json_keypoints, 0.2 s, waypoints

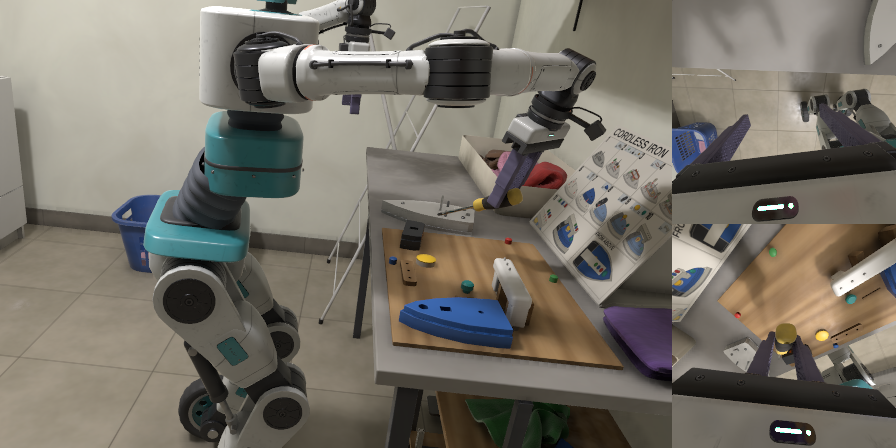R 510 -202 146, -15 26 -95, -84 -54 -1, 33. L 300 356 211, 0 0 -100, 0 -100 0, 128. Base. Camera 24 -1151 451, 16 92 -36, 99 -14 10
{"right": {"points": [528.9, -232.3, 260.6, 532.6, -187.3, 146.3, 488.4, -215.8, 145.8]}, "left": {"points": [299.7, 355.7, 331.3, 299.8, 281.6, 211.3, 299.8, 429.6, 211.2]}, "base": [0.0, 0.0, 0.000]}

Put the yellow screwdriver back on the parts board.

{"right": {"points": [545.1, -288.3, 231.2, 550.6, -230.4, 124.2, 510.1, -243.5, 123.5]}, "left": {"points": [299.8, 355.5, 331.3, 299.8, 281.5, 211.3, 299.7, 429.5, 211.3]}}
